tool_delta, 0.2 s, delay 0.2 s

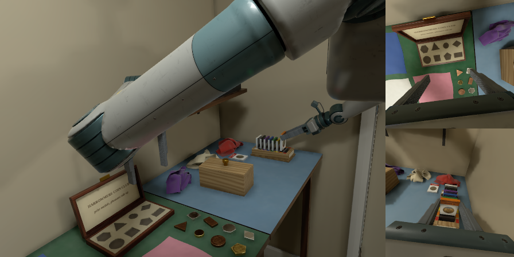R 419 472 1293, -70 50 51, 59 0 81, 59. L -166 373 793, 0 100 0, 60 0 80, 128. Base. Camera 589, -2 30 95, 100 8 0

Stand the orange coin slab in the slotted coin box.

R491501505500500500494 L500500500 B500500500
